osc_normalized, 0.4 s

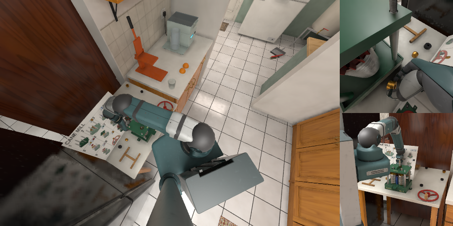R 416 325 26, 25 -61 -75, -75 36 -55, 15, tips 15 25 125, 16 67 126, 7 43 74. Base. Camera -2 151 929, 41 -15 -90, -35 -94 0

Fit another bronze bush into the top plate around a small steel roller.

[0.005, 0.000, 0.000, 0.000, 0.000, 0.000, 1.00, 0.000, 0.026, -0.011, -0.001, -0.021, -0.016, 0.000, 0.000, -0.020, 0.000, 0.000, 0.000]
